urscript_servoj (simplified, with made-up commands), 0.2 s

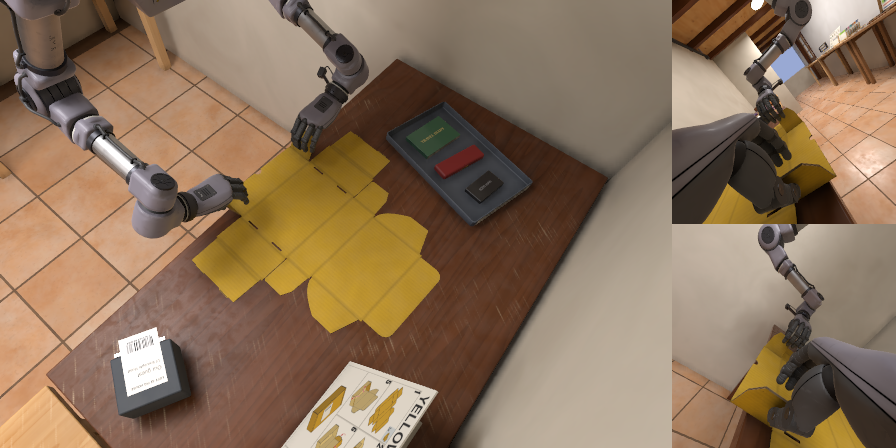R joints -31 11 114 70 -81 -94, 177 -130 867, 1 39 -92, 1 92 39, 32, tips 15 23 125, 22 69 125, 5 70 125, -13 70 122, -33 71 110. L joints -32 11 114 70 -80 -93, 173 128 865, 2 -39 -92, -5 92 -39, 31, tips 15 -23 124, 22 -69 125, 5 -69 125, -13 -70 122, -33 -71 110. Torso joints 693. Base. Camera 730 -385 1769, -31 38 -87, 72 69 5
right: servoj([-0.5399, 0.1966, 1.9851, 1.2267, -1.4215, -1.6405])
right: rq_move(171)
right: set_thumb([0.015, 0.023, 0.125])
right: set_index([0.022, 0.069, 0.125])
right: set_middle([0.005, 0.070, 0.125])
right: set_ring([-0.013, 0.070, 0.122])
right: set_little([-0.033, 0.071, 0.110])
left: servoj([-0.5632, 0.1885, 1.9937, 1.2187, -1.3883, -1.6311])
left: rq_move(172)
left: set_thumb([0.015, -0.023, 0.124])
left: set_index([0.022, -0.069, 0.125])
left: set_middle([0.005, -0.069, 0.125])
left: set_ring([-0.013, -0.070, 0.122])
left: set_little([-0.033, -0.071, 0.110])
set_torso([0.693])
set_base([0.000, 0.000, 0.0000])

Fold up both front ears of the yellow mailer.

right: servoj([-0.5245, 0.0963, 1.9573, 1.2306, -1.4643, -1.6750])
right: rq_move(175)
right: set_thumb([0.015, 0.025, 0.124])
right: set_index([0.022, 0.070, 0.125])
left: servoj([-0.5462, 0.0866, 1.9674, 1.2192, -1.4321, -1.6679])
left: rq_move(176)
left: set_thumb([0.015, -0.025, 0.124])
left: set_index([0.022, -0.070, 0.126])
